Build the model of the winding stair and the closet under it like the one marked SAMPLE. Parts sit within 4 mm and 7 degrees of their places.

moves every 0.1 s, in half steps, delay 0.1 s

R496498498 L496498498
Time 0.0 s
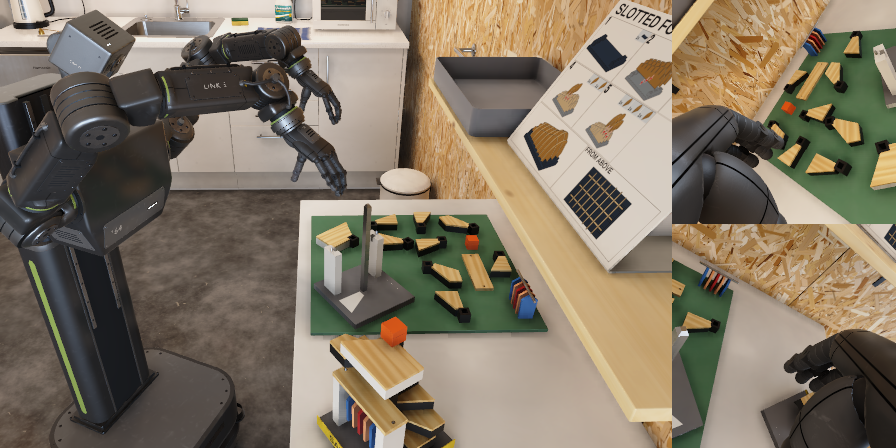C532 R492616476500600500593500462081t513490603i518589604m503590605r489590602l476588586e407570441 L488622577500600500408500538081t513510603i518411604m503410605r489410602l476412586e406597626

hold
Li501500500r500509501l500502501
Lm501500500r500536496l502520506
Li502500500m502500500r502554473l505545497
Lr502545457l506552473
Lr502521461l504534460
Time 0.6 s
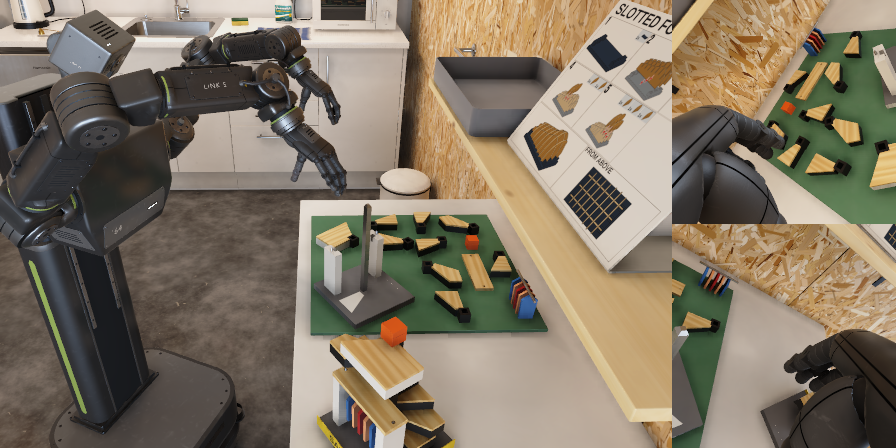C532 R492616476500600500593500462081t513490603i518589604m503590605r489590602l476588586e407570441 L488622577500600500408500538081t513510603i519411604m504410605r489446597l478434591e406597626

hold
Ll500500488
Li500501500r500499496l500499495
R492496488501498498500 L498500499497500492500t500495501i500507501m500505500
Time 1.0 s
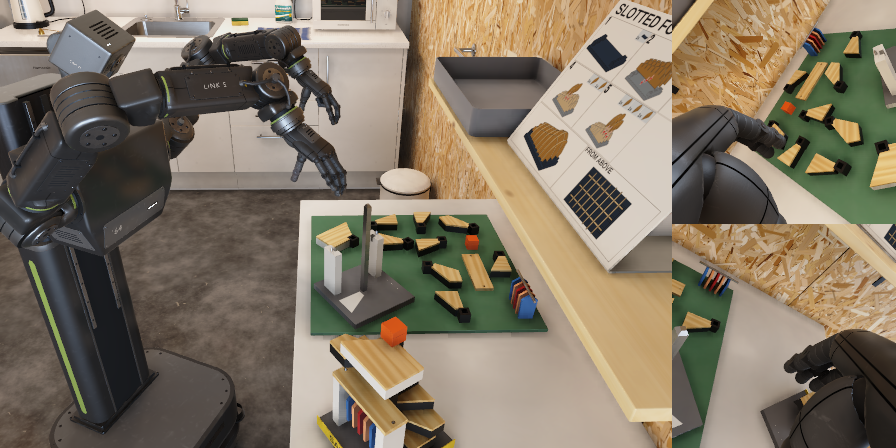C532 R492616476500600500593500462081t513490603i518589604m503590605r489590602l476588586e407570441 L488622577500600500408500538081t513511603i520411604m505410605r491467558l482468553e406597626

R485488471499494497500 L501502498492502479500
R474478442500488496500 L517516488493508472500m500505500
R462466412498482495500 L541536473499516473500t500496501m500501500
R455458389499478493500e431496402 L568558459506524477500t500491502i500504501m500503501r500500499
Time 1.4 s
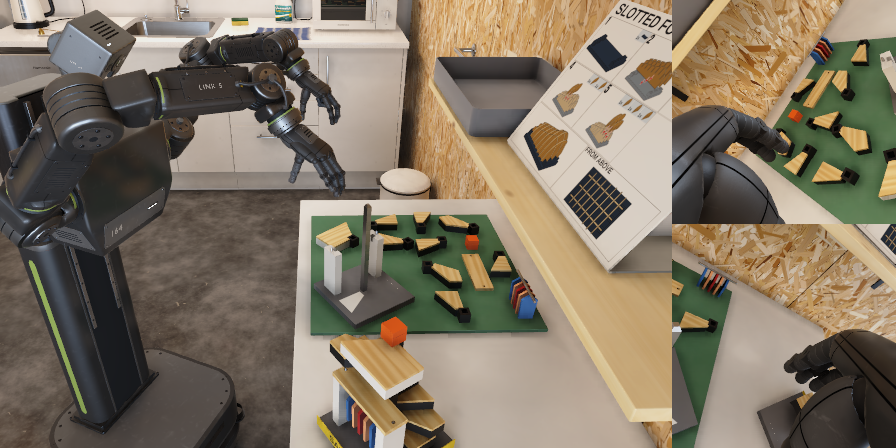C532 R491615472501600500594499465081t513490603i518589604m503590605r489590602l476588586e405569437 L489622577508600497408509539077t513506604i520418605m505415605r491466556l482467550e404599627

R450456375497474492500e422504398 L587572450512528479500t500498500i501500500m500502500r500501500
R448456374497474492500e419512398 L595580447512530479500t500495500i500503500m500503500r500500499
R446454374497474492500e420524401 L598582446513530477500t500491501i500505501m500505500r500500498l501500498
R444452373497474492500e424534407 L598582446511530476500t500503500i500498500m500500499r500500501l501500500
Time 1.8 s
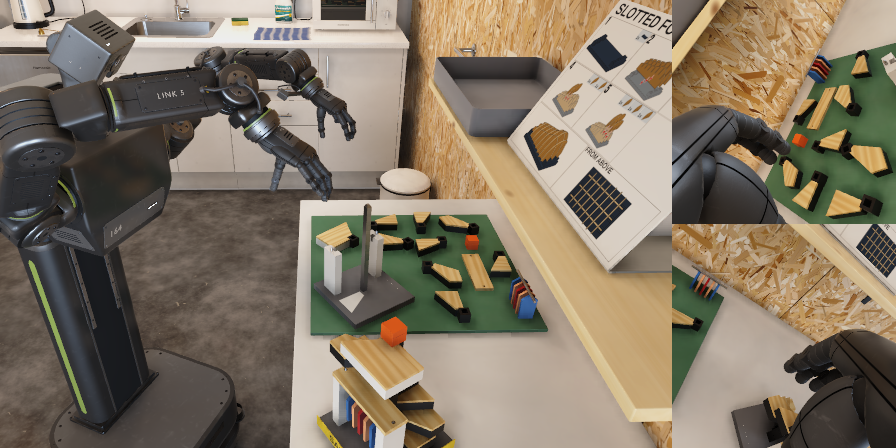C532 R484608453505600499597495477081t513490603i518589604m503590605r489590602l476588586e393569420 L502633570520598500416517552069t513501605i520420606m505418605r491466555l482467550e416606627

R445452371499474493500e427540415 L599582444513530477500t500505499m500499500r500500501l500500501
R447452372499474493500e432544424 L600584445514530480500i500496499
R448454374499474493500e438546434 L600584445515530483500
R453460388499478493500e449542448 L602584446518530484500
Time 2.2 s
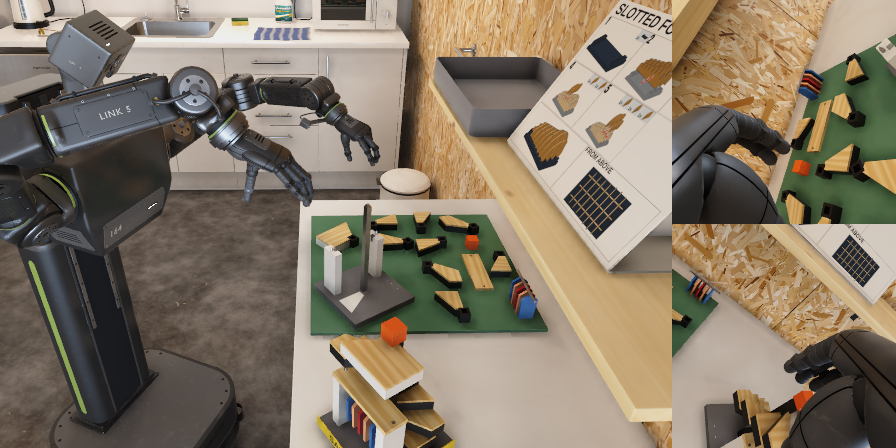C532 R476600433510599500599490492081t513490603i518589604m503590605r489590602l476588586e381575405 L519646562531595502429522567071t513502605i520418606m505418605r492466556l482467550e433624623

R461468409498482495500e462534463 L600582445521530488500
R471478438500488496500 L599582443525532489500
L599582443529532489500
R492494488 L600584441530532488500
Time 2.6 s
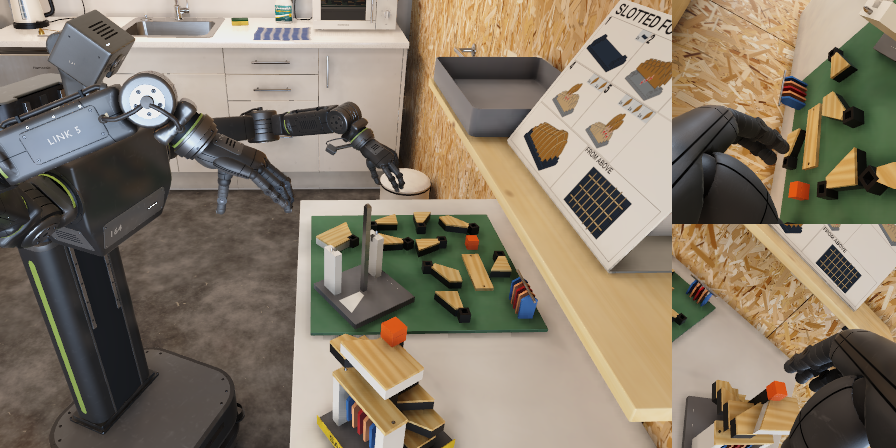C532 R470594416514599501599486503081t513490603i518589604m503590605r489590602l476588586e373581397 L536659554538592506443518580072t513503604i520418605m505418605r492466556l482467550e448644610

L599584443530532488500
L596580445528532487500
L590574449526532488500
L568558459528526491500
